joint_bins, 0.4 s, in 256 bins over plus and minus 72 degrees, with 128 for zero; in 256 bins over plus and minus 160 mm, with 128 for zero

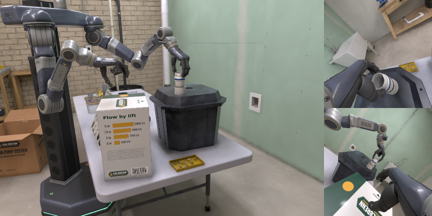R joints 44 13 -26 127 55 -91 -32, 420 -141 935, 30 29 -91, 66 63 42, 67, tips 15 6 125, 24 88 125, 7 87 125, -10 40 66, -21 39 59. L joints 18 63 -42 71 41 -81 2, 641 107 926, 0 0 -100, -90 44 0, 41, tips 15 -18 124, 24 -75 125, 7 -74 125, -10 -43 56, -22 -42 51. Torso joints 512. Base. Camera 979 -1090 1107, -33 90 -28, 94 34 -4

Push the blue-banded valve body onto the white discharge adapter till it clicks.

128 128 128 128 128 128 128 178 128 128 128 128 128 128 128 128 128 128 128 128 128 128 128 128 124 127 127 126 132 127 71 128 128 128 128 128 128 128 128 128 128 128 128 128 128 128 128 128 128 128
